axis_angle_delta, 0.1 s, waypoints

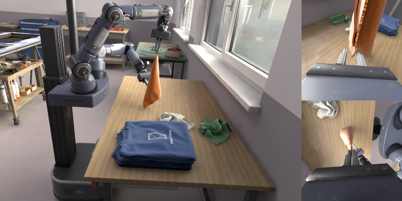R 495 -50 1178, -14 0 -99, -99 2 14, 3. L 481 10 918, 47 -76 -45, -85 -53 0, 29. Base. Camera 425 -1348 1421, 4 91 -41, 100 -1 7

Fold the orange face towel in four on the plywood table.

right position: -0.1 0.0 0.0; rotation: 0.34 0.57 0.74 0.3; gripper: 0.0
left position: 0.0 0.0 0.0; rotation: 0.60 0.21 -0.77 0.4; gripper: 2.0
base: 0.0 0.1 0.0
